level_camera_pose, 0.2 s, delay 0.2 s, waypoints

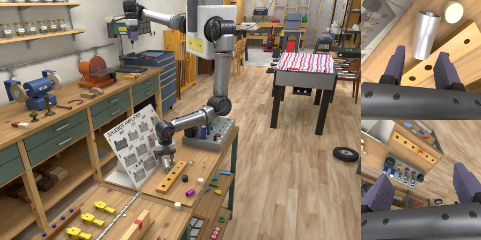R -285 180 1625, 0 100 0, -36 0 93, 94. L -90 721 1144, -2 100 8, 98 0 20, 47. Base. Camera 808, -1 41 91, 100 2 0
R429545656500600500464500593094 L477680536498600508598500520047 B500500500

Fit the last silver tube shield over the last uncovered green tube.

L477681537502598518598494520047 B501500500
